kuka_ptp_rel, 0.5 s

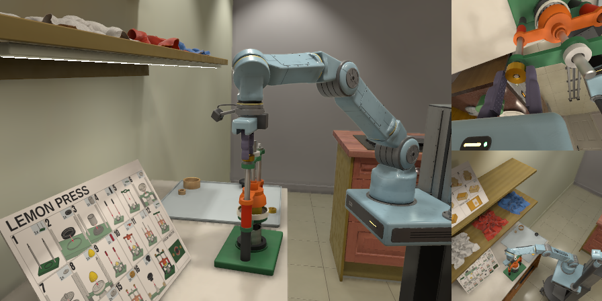R joints -27 48 8 46 -39 105 -158, 622 329 302, -1 1 -100, -37 -93 -1, 30. Torso joints 597. Base. Camera 733 1178 495, -6 -97 -22, -100 6 1

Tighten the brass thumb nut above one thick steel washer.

PTP_REL {A1 -4.23, A2 -0.50, A3 -8.61, A4 0.77, A5 6.43, A6 -0.53, A7 47.20}
GRIP(23.6)
